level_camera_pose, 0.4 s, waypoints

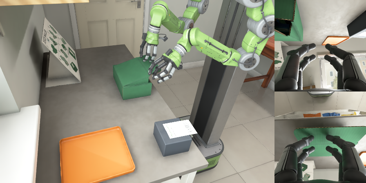R 65 495 991, -20 98 -7, 31 0 -95, 31, tips 18 -24 147, 18 23 146, -18 24 147, -18 -24 146. L 99 482 775, -67 61 -43, 49 -8 -87, 25, tips 18 21 146, 18 -20 146, -18 -21 146, -18 20 146. Base. Camera 1506, 2 59 81, 100 -3 0
R516624498480598493531500405031t500500500i500500500m500500500r500500500 L525620444433561457549492413025t500500500i500500500m500500500r500500500 B500500500

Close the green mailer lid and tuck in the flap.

R522636500480598493531500405032i500501500 L517615443449581470539490409025
